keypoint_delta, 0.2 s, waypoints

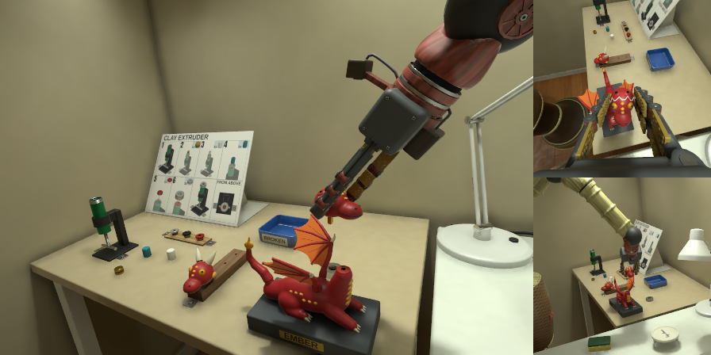R 82 160 414, -48 77 41, 65 0 76, 49. Camera 371, -3 27 96, 99 11 0

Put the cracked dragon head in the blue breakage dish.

R481483533518501534522501505
